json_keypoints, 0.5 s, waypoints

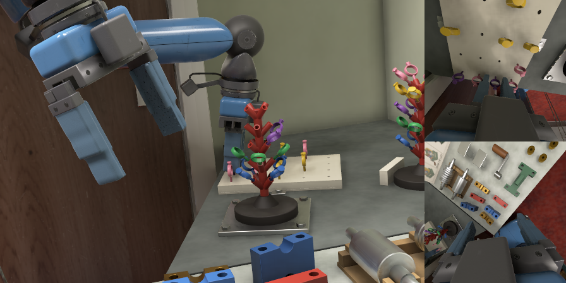R 433 -205 213, 34 1 -94, -46 -87 -18, 94. L 492 310 40, -17 2 -98, -12 -99 1, 28. Base. Camera 548 -781 350, -8 97 -24, 99 5 -11
{"right": {"points": [391.7, -206.7, 325.5, 459.3, -155.7, 223.2, 406.3, -254.5, 202.4]}, "left": {"points": [512.8, 307.8, 158.0, 489.3, 286.0, 40.0, 495.0, 333.4, 39.7]}, "base": [0.0, 0.0, 0.000]}

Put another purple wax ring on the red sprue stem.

{"left": {"points": [513.3, 307.9, 157.5, 490.2, 289.5, 39.4, 495.0, 330.0, 39.2]}}
